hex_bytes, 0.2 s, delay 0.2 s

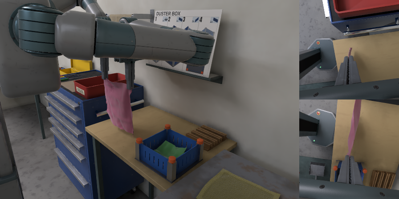R -85 295 941, 0 100 0, 75 0 66, 2. L -231 294 1104, -5 100 5, 74 0 67, 2. Base. Camera 1428, 0 36 93, 100 -1 0

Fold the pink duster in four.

7D985A8B5800800800FFF7E485E8CC800800800F69800800800
